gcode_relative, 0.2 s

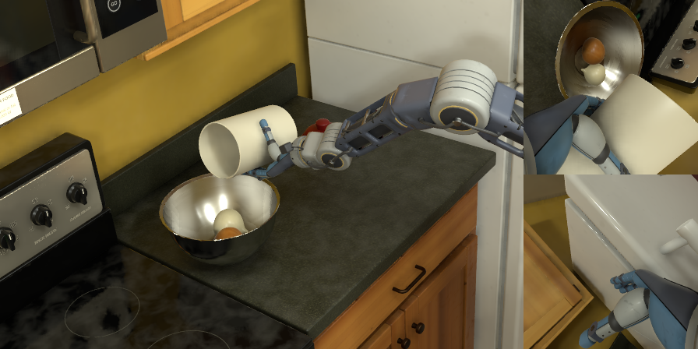R 631 -193 535, 88 45 13, 44 -89 9, 81, tips 13 -10 103, 18 89 104, 3 90 105, -11 90 102. L 939 336 221, 97 -1 25, -25 -19 95, 81, tips 1 24 95, 19 -97 101, 3 -96 102, -12 -95 99. Camera -181 1481 1163, 59 -61 -53, -76 -64 -10

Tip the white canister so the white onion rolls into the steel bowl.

T1 G91 G1 X-0.1 Y-0.5 Z0.0
T2 G91 G1 X0.5 Y-3.8 Z0.0 A0.8 B-0.7 C-0.5 S80.6
